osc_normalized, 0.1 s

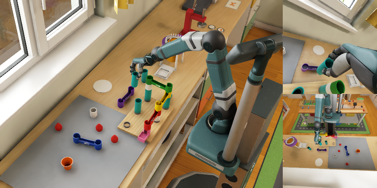R 592 -40 219, 8 20 -98, 92 -39 -1, 30, tips 15 22 125, 21 66 126, 3 67 126. Base. Camera -255 1246 1573, 38 -61 -70, -82 -57 5

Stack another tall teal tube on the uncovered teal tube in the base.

[-0.090, 0.085, 0.017, 0.001, 0.000, 0.023, 0.69, 0.000, 0.000, 0.000, 0.000, 0.000, 0.000, 0.000, 0.000, 0.000, 0.000, 0.000, 0.000]
